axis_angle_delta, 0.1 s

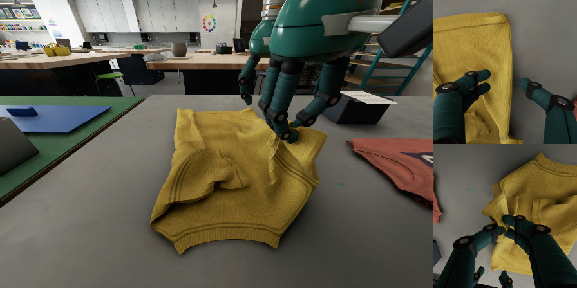R 374 -105 98, 13 -9 -99, -22 97 -12, 0, tips 0 -9 145, 12 4 147, -12 4 147. L 552 -113 87, 8 -1 -100, -11 -99 0, 45, tips 0 32 146, 12 -30 147, -12 -31 146. Base. Head 0 35. Camera 193 0 197, 82 0 -57, 0 -100 0

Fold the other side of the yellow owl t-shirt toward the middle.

right position: -0.2 1.2 0.2; rotation: -0.17 -0.51 -0.85 3.0; thumb: 0.0 2.8 -1.7; index: 0.0 -2.0 -1.2; middle: 0.0 -2.1 -1.2
left position: 0.0 -0.4 -0.2; rotation: 0.00 0.00 1.00 0.5; gripper: 4.5; thumb: 0.0 0.0 0.0; index: 0.0 0.0 0.0; middle: 0.0 0.0 0.0
base: 0.0 0.0 0.0
